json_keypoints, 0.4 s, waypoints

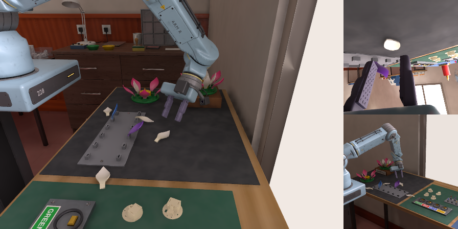R 585 -74 51, -33 -52 -79, 84 -54 1, 35. Camera 609 -618 324, -6 90 -44, 100 7 0
{"arm": {"points": [624.1, -11.4, 145.3, 561.6, -59.1, 50.5, 608.4, -88.9, 50.8]}}

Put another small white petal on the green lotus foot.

{"arm": {"points": [602.9, -43.4, 117.7, 540.9, -92.5, 23.3, 588.5, -121.0, 23.2]}}
